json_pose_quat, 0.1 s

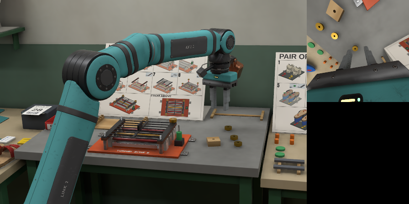R 881 -142 93, 0 0 -100, 9 100 0, 37. Camera -598 -880 598, 79 54 -28, 55 -83 -4
{"arm": {"position": [0.881, -0.142, 0.093], "rotation": [0.002, -0.043, -0.999, 0.001], "gripper": 0.037}}

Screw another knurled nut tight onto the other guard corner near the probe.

{"arm": {"position": [0.902, -0.161, 0.060], "rotation": [0.001, 0.190, -0.982, 0.000]}}
